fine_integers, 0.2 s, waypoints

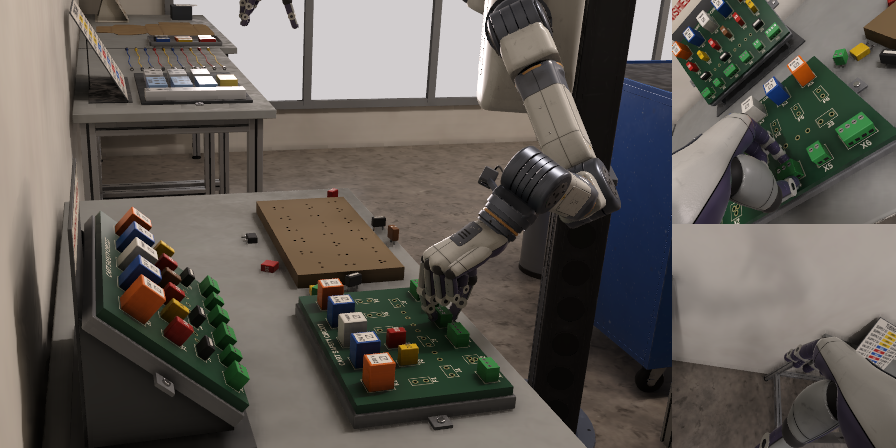R 613 -65 327, 0 0 -100, 100 0 0, 96, tips 15 -12 123, 21 106 124, 4 106 125, -13 107 122, -28 104 102. L 157 753 44, 2 2 -100, -91 -42 -3, 4, tips 15 -34 124, 15 -62 125, 6 -45 63, -10 -43 56, -22 -42 51. Base. Camera 149 1815 554, 14 -93 -35, -99 -17 4
61301,-6525,32719,-22217,-22202,-19,9600,1494,-1202,12307,2111,10563,12424,395,10632,12533,-1255,10667,12163,-2814,10435,10223,15735,75311,4393,-26284,16738,-178,434,1528,-3392,12382,1541,-6165,12492,642,-4486,6285,-1006,-4342,5562,-2203,-4199,5098,0,0,0

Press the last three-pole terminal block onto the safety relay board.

61372,-6392,32713,-22221,-22203,11,9600,1492,-1200,12307,2112,10562,12425,393,10631,12533,-1256,10666,12164,-2815,10434,10224,15730,75303,4692,-26334,16769,-185,0,1628,-4392,12082,1641,-5166,12192,638,-4497,6290,-1017,-4368,5536,-2165,-4202,5112,-5,12,1
